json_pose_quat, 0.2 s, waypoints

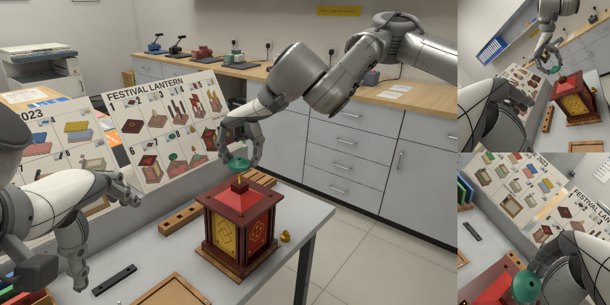R 586 20 268, 1 0 -100, 96 27 1, 45, tips 13 19 134, 26 81 136, 7 79 135, -11 46 62. L 522 353 304, 17 -29 -94, -48 81 -34, 104, tips 9 10 133, 25 -112 135, 6 -113 135, -11 -113 131. Base. Camera 187 463 584, 63 -64 -45, -72 -69 -2
{"right": {"position": [0.586, 0.020, 0.268], "rotation": [0.004, 0.605, 0.796, 0.002], "gripper": 0.045, "thumb": [0.013, 0.019, 0.134], "index": [0.026, 0.081, 0.136], "middle": [0.007, 0.079, 0.135], "ring": [-0.011, 0.046, 0.062]}, "left": {"position": [0.522, 0.353, 0.304], "rotation": [0.045, -0.258, 0.951, -0.166], "gripper": 0.104, "thumb": [0.009, 0.010, 0.133], "index": [0.025, -0.112, 0.135], "middle": [0.006, -0.113, 0.135], "ring": [-0.011, -0.113, 0.131]}, "base": [0.000, 0.000, 0.000]}

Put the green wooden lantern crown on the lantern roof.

{"right": {"position": [0.585, 0.021, 0.255], "rotation": [0.000, 0.606, 0.795, -0.002], "gripper": 0.030, "thumb": [0.013, 0.027, 0.133], "index": [0.025, 0.076, 0.135], "middle": [0.007, 0.076, 0.134]}, "left": {"position": [0.522, 0.352, 0.304]}}
